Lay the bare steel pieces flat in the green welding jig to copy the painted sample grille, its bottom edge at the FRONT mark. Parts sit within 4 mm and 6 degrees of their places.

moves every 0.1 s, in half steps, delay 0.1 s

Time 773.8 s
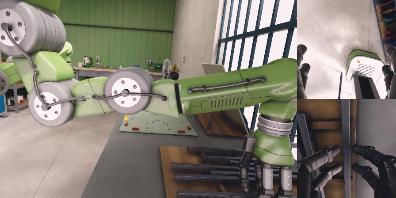C512 R565573342500600500501500400016t518484646i518516646m482516646r482484646e489520352 L376561533500600500593500463126t518574647i518426647m482426647r482574647e360520461

Rt500504500i500495500m500495500r500505500
Rt500502500i500495500m500495500r500500499
R497498501t500506498i500491496m500491496r500510496
R497496501t500519490i500473484m500473484r500528484
R496484502t500530481i500459469m500459469r500543470
R492470509498502499500t500533477i500456465m500456465r500546464
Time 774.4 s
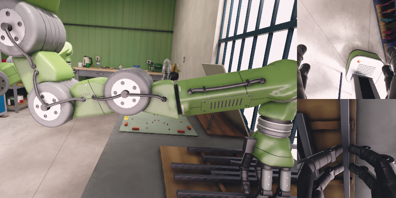C512 R565573342500600500500500400007t518488646i518511646m482510646r482488646e489520352 L376561533500600500593500463126t518574647i518426647m482426647r482574647e360520461

R478462531498510499500t500532478i500457466m500457466r500545465
R465462558500518500500t500532479r500545466
R448474586500526500500t500531480
R438488603500532500500
R435496611502534501500
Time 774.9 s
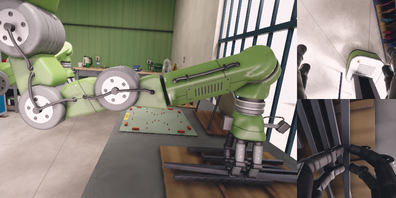C512 R556566357501600499485499401005t518489645i518510645m482510645r482489646e482520358 L376561533500600500593500463126t518574647i518426647m482426647r482574647e360520461

R434496613502534501500
R433496611502534501500
R433498611502534501500
R434498613502534501500
R434496613502534501500
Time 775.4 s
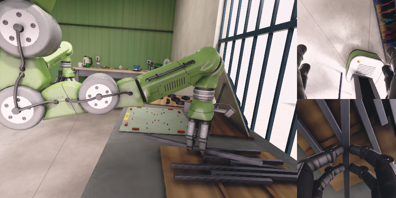C512 R541566385501600499457500410005t518489645i518510645m482510645r482489646e468526368 L376561533500600500593500463126t518574647i518426647m482426647r482574647e360520461

R434496613501536503500
R433498611502536501500
R433498611502534501500
R433498611502534501500
R434496613502534501500
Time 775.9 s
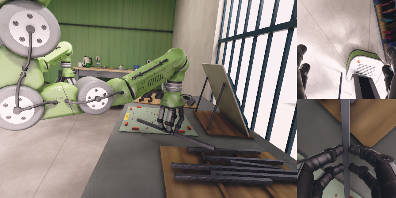C512 R522566419501600499427500431005t518489645i518510645m482510645r482489646e461530378 L376561533500600500593500463126t518574647i518426647m482426647r482574647e360520461

R435496611502534501500
R435496611503534499500e492496550
R434496610503534499500e491488552
R434496610503534499500e492482558
R434496610503534499500e493480563
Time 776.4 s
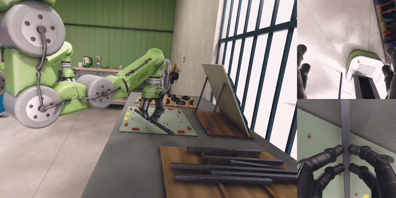C512 R504567450501600499409500458005t518489645i518510645m482510645r482489646e458530392 L376562534500600500593500463126t518574647i518426647m482426647r482574647e360520461

R435496611504534501500e492482568
R435496611504534501500e493490573 Le501498503
R436496607503534499500
R441496600503530499500
R455506576504524501500
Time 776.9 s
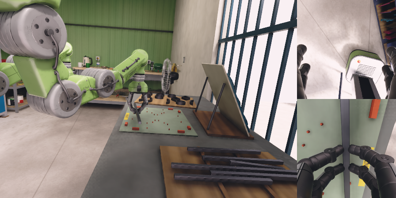C512 R487567480500600498401500489005t518489645i518510645m482510645r482489646e456526411 L376562534500600500593500463126t518574647i518426647m482426647r482574647e360520460

R470518547504516501500
R486520520
R498516503503502499500
R499508497
R499500497
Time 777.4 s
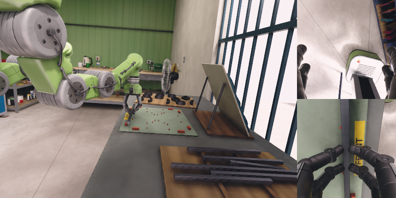C512 R481572490500600499400500500005t518489645i518510645m482510645r482489646e454528420 L376561534500600500593500463126t518574647i518426647m482426647r482574647e360520460

hold
hold
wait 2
R502496494
R503496492
hold
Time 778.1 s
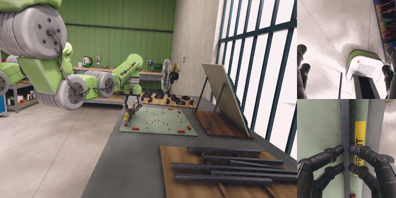C512 R481573490500600499400500499005t518489645i518510645m482510645r482489646e454528420 L376562534500600500593500463126t518574647i518426647m482426647r482574647e360519460

hold
hold
R498492496
R496488495503498499500
R496494495
R498504496
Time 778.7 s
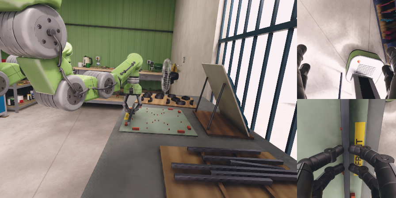C512 R481572489501600501400501499005t518489645i518510645m482510645r482489646e454529419 L376562534500600500593500463126t518574647i518426647m482426647r482574647e360520460

R498510496
R499508497
R499508497
R499508497t500524486i500464477m500464477r500536477
R499506497t500509496i500486494m500486494r500514494
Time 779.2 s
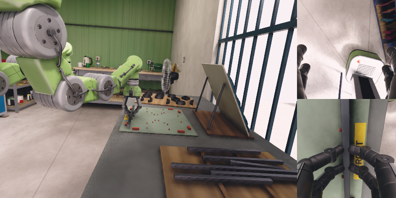C512 R481575489500600501400500499005t518489645i518510645m482510645r482489646e453531419 L376562534500600500593500463126t518574647i518426647m482426647r482574647e360520461

R499502497t500499500i500500501m500500501r500500501
Rt500499500i500501500m500501500r500499500
Rt500499499i500501499m500501499r500499499
Rt500499499i500502499m500502499r500499499
hold
Rt500499500
hold
